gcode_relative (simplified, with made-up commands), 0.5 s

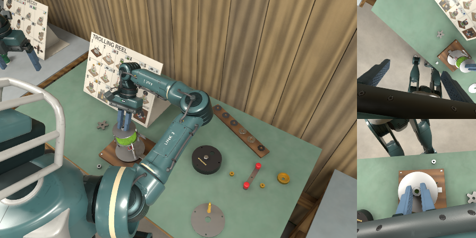R 396 -104 183, -48 16 -86, 33 94 0, 17. L 438 208 415, 0 0 -100, 0 -100 0, 110. Base. Camera -223 -403 990, 64 9 -77, 11 -99 -3

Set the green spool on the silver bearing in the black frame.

T1 G91 G1 X-0.2 Y-0.1 Z-58.0 A0.0 B0.0 C0.0 S8.0
